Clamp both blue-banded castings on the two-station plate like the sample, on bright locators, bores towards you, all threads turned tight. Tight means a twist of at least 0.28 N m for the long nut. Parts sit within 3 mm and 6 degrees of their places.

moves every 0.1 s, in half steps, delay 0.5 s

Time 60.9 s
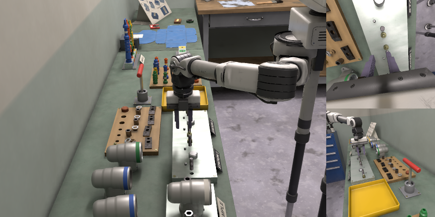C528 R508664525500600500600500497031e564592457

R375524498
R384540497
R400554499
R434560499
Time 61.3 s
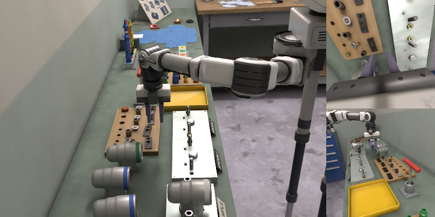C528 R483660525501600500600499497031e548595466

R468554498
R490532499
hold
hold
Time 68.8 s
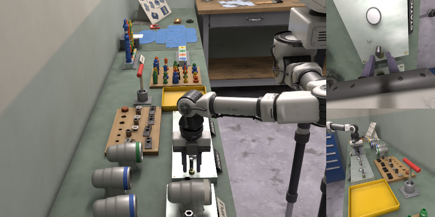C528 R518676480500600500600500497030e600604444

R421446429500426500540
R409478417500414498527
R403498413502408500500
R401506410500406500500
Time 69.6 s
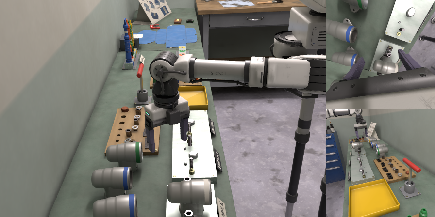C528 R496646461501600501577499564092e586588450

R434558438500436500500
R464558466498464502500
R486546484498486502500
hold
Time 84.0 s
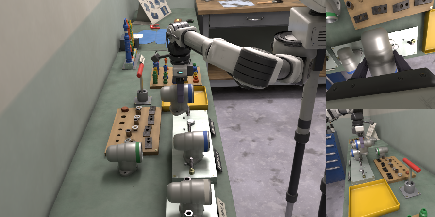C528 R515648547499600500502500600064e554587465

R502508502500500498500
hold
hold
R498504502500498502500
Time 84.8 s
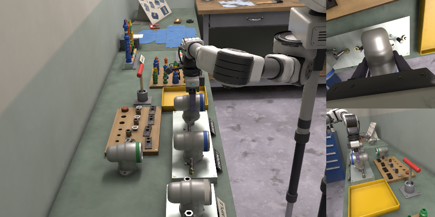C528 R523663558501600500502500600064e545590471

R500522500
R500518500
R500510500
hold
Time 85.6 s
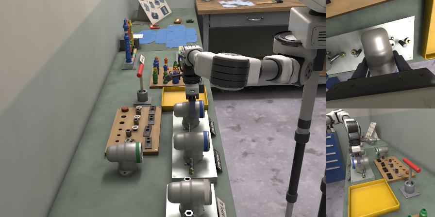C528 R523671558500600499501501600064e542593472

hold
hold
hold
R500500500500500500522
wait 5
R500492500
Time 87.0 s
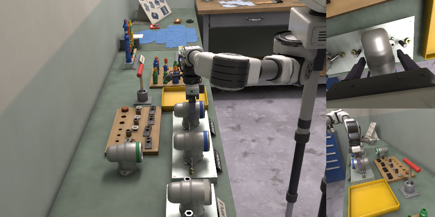C528 R523671558500600500501500600086e542593472

R438424551500574500460
R420450566500594500460
R414466571500602500500
R414478571500604502500
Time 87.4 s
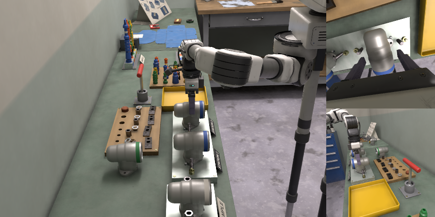C528 R521661560500600500508500600086e544589473

R414490571502604502468
R416514569502600502500
R420550564502592502500
R434584553500578502500
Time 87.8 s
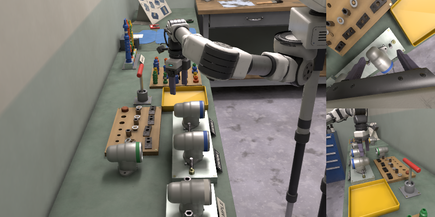C528 R506648572501600500563500578070e533590485

R454610535500552502500
R474612519502530502500
R489592507
R496560502500504502500
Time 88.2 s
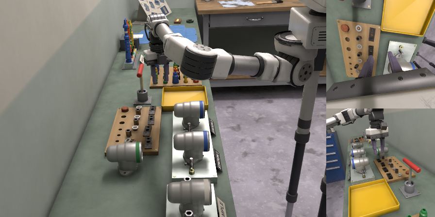C528 R490651586501600500598499518038e522598502

R500528500
hold
hold
R500500500
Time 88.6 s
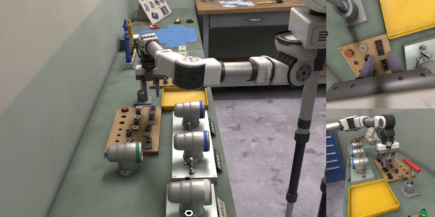C528 R483672591501600500600499491038e518610507

R500504500
R500512500
R500524498
R500534500
R500538500
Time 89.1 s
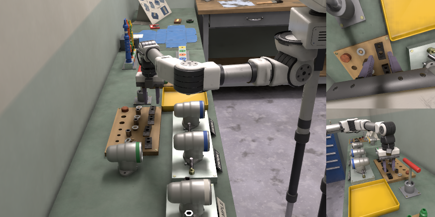C528 R483675591500600500600500491038e518611508

R500534500
R500522500
R500510500
hold
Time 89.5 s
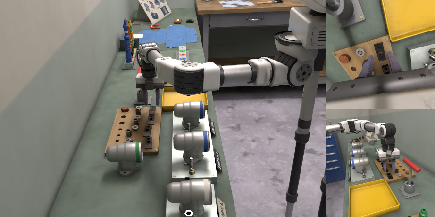C528 R483680591500600500600500491038e518613508

hold
R500500500500500500462
hold
hold
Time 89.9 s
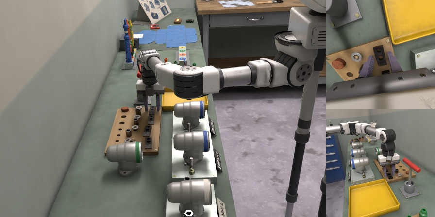C528 R483685591500600500600500491038e518616508

hold
hold
hold
hold
hold
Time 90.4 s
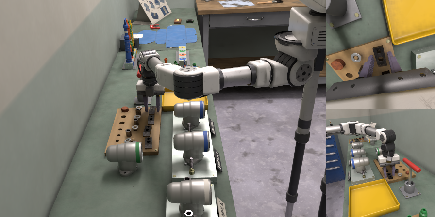C528 R483685591500600500600500491025e518616508

R500476500
R502448500
R508412497
R519388492e510448483
R538380484500498500500e515446474
R559388474500496500500
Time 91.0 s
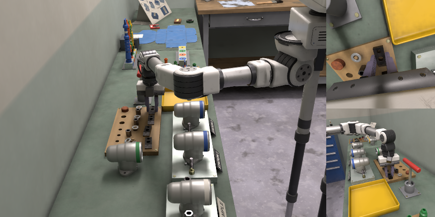C528 R483684591500600500600500491025e518615508

R584412465500496500500
R603438457498494500500
R614476452498494498500
R612516452500494498500
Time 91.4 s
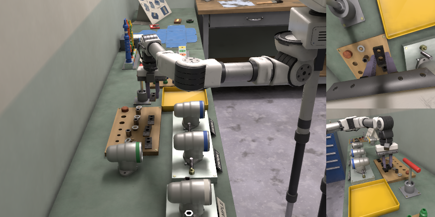C528 R489660589500600500600500492025e520605505

R587564463500494498500
R555596478
R527594491
R511570495
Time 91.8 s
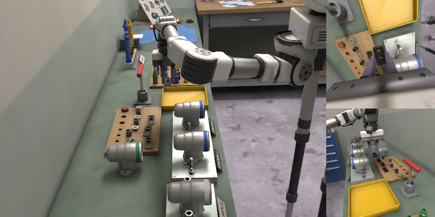C528 R507649581499600500600501496025e526597493

R504536498
R502512500
hold
hold
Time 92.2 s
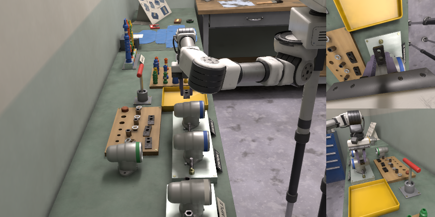C528 R519665576500600500600500498025e529603486

R498504500
R498510500
R498512502500498500500
R500514500
R500520500
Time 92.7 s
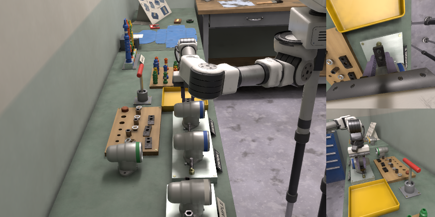C528 R520669576500600500600500498025e529605486

R500526500
R500530500
R500528500
R500520500
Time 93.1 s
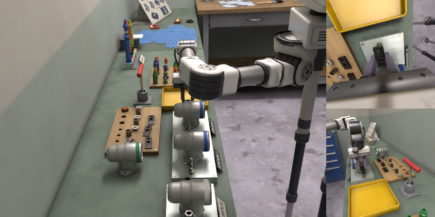C528 R520672576500600500600500499025e528606486

R500512500
hold
hold
hold
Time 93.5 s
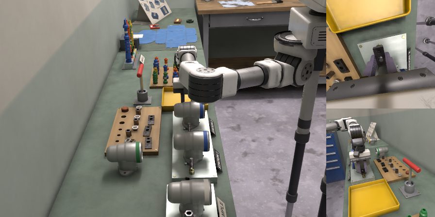C528 R520678576500600500600500499025e528609486

R500500500500500500513
hold
hold
hold
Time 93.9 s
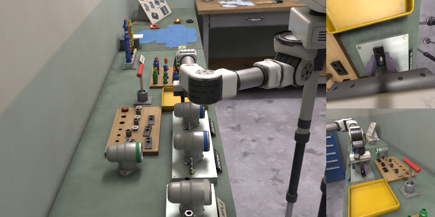C528 R520680576500600500600500499025e528610486

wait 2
R500490500
R500472500
R492448497e504482496
R476424495
R447424492
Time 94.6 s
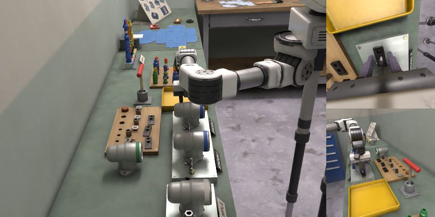C528 R520679576500600500600500499038e528610486

R413446486
R391476484
R383496483
R391520484500498500500
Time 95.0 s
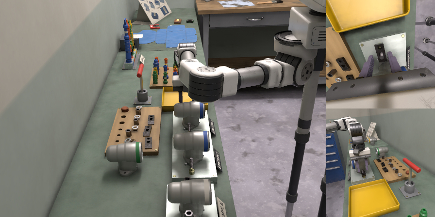C528 R516667575500600500600500499038e529606485

R403546483
R431560488
R464558494
R490542501
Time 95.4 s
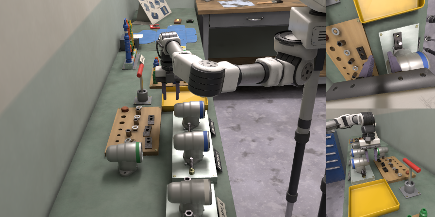C528 R497663572501600500600499499038e528604487

hold
R500506500
hold
hold
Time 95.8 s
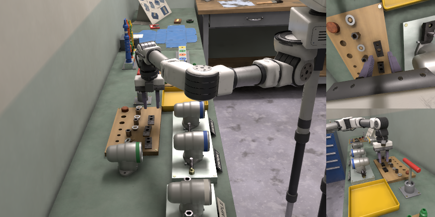C528 R483673570501600500600499500038e525610490

R500510500
R500520500
R500534500
R500540500
R500536500
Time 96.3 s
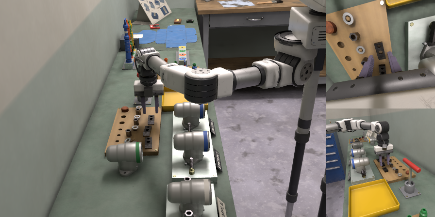C528 R483675570500600500600500500038e525611490

R498526500
hold
R500504500
hold
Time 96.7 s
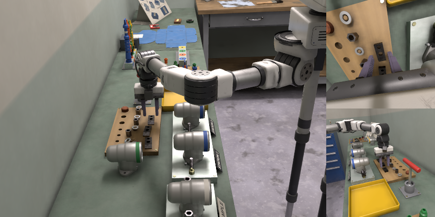C528 R483680570500600500600500500038e525614490

R500502500500500500462
hold
hold
hold
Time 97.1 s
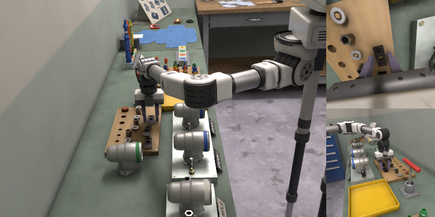C528 R483685570500600500600500500038e525615490

hold
hold
hold
hold
R502474500
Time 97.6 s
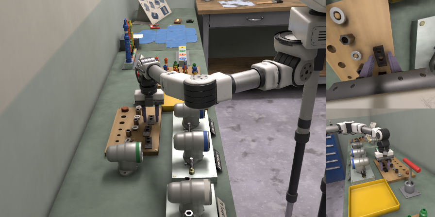C528 R483685570500600500600500500025e525616490

R504446500500496500500
R513410491500474500500e512460483
R522392482500446500500
R533398474500420500500
R542418468500402498500
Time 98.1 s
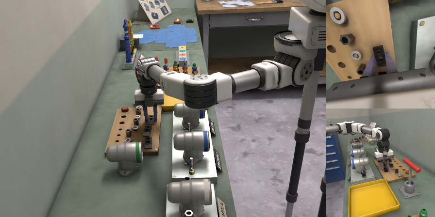C528 R483684570500600500600500500025e525615490

R544438467500394498500
R544448465500394498500
R544456465500394498500
R544462467500392498500
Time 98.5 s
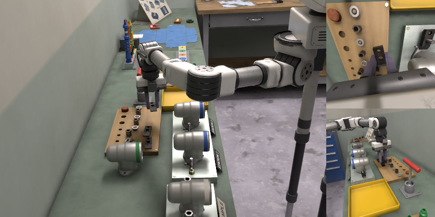C528 R487664567500600500594500533025e529605486

R542466466500392498500
R542470466500394498500e544466469
R544476465500394498500e538494466
R544482465500392498500e540492468
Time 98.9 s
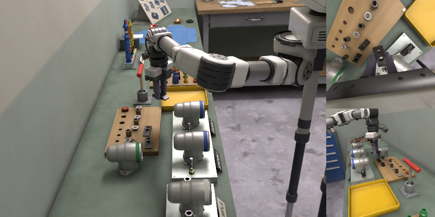C528 R496652559500600500546500589025e537594478

R544492465500392498500e538504466
R542500466500392500500e540500468
R542520466500394500500e546492469
R542544466500396498500e547482475
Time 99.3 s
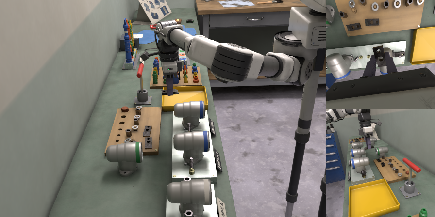C528 R505646552500600500472500596025e546588471

R535580472500412498500e532498479
R525604479500434498500e514518485
R513596489500464500500e497528492
R504568496500486500500
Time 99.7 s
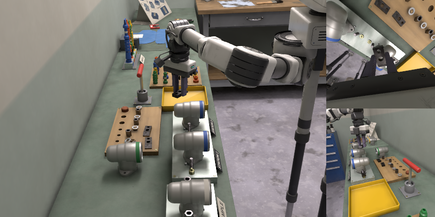C528 R513646545499600500413499549025e555587464

R502534500
R500512500
hold
hold
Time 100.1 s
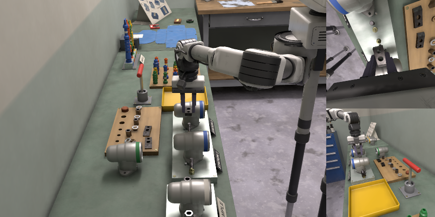C528 R519666541500600500400500503025e559589461

R498504500
R496510500500498500500
R496512500
R498514500
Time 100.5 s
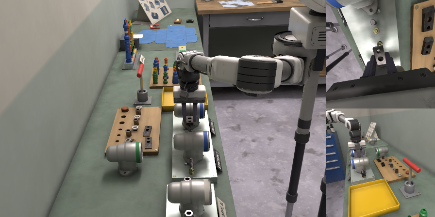C528 R519669541500600500400500502025e557591461

R500520500
R502526500
R500530500
R500530500
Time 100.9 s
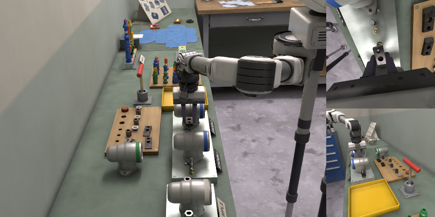C528 R519671541500600500400500501025e557592461

R500522500
R500512500
hold
hold
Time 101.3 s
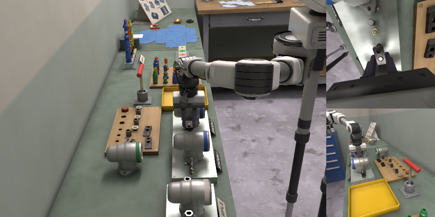C528 R519677541500600500400500501025e555594461

hold
R500500500500500500513
hold
hold
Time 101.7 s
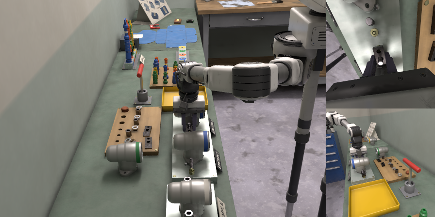C528 R519679541500600500400500501025e554596461

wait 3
R500490500
R500470500
R490446503
R471422507500502500500
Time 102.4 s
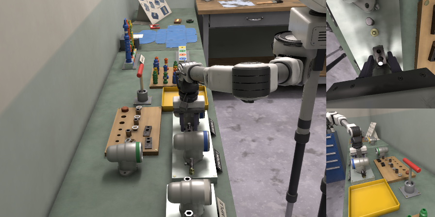C528 R519679541500600500400500501038e554596461

R442424512500506500500
R409446518500508500500
R389476524500508500500
R380498525500508500500e430524551
R387522524502508500500
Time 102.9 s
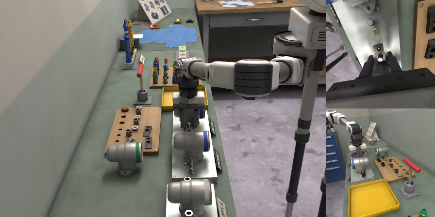C528 R517672541500600500400500501038e556591462

R399546521502508500500
R426560514500506502500
R461558508
R488542503
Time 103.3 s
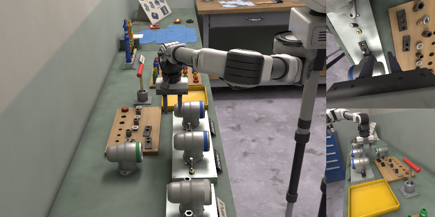C528 R495662546500600500400500507038e545591471

R498520500
hold
hold
hold
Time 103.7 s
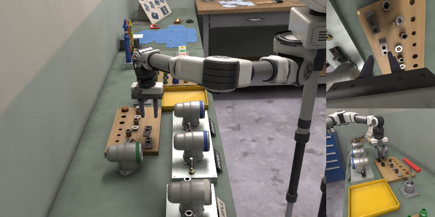C528 R481671549501600500401501512038e535599478

R500510500
R500522500
R500534502
R500540502
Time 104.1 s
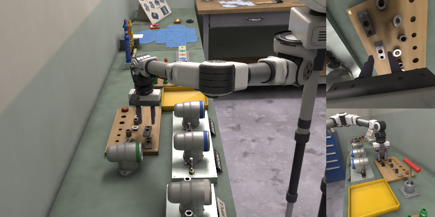C528 R480675549500600500401500512038e535600478

R500536500
R500526498
R500514500
R500506500
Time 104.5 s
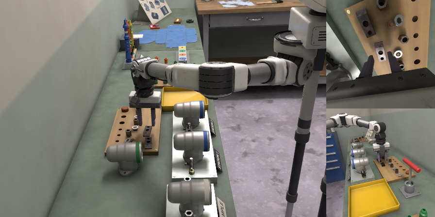C528 R480679549500600500401500512038e534602479

hold
R500500500500500500462
hold
hold
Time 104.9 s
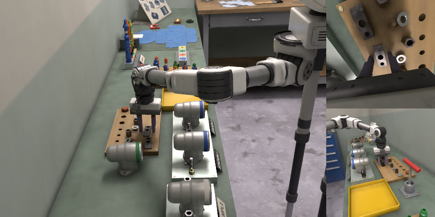C528 R480685549500600500401500512038e534605479

hold
hold
hold
hold
hold
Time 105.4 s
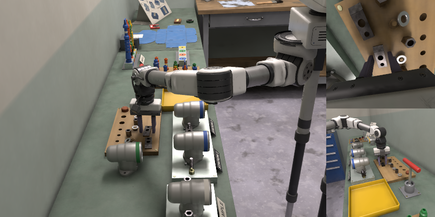C528 R480685549500600500401500512026e534605479

R500476498
R503450494500506500500
R513424477500532500500
R527414457500560500500
R537426438500584502500
R544444428500596502500e563490443
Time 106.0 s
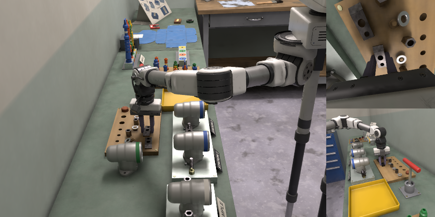C528 R480684549500600500401500512025e534604479

R547456425498604500500e567500441
R547458425498606500500
R545456424498606500500
R545456424498604500500
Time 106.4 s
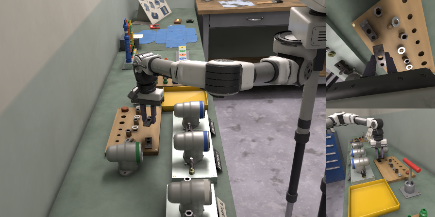C528 R485668541499600500412499547025e542597471

R544456426498604500500
R546458427498606500500
R547460425500606500500
R547464425498606500500
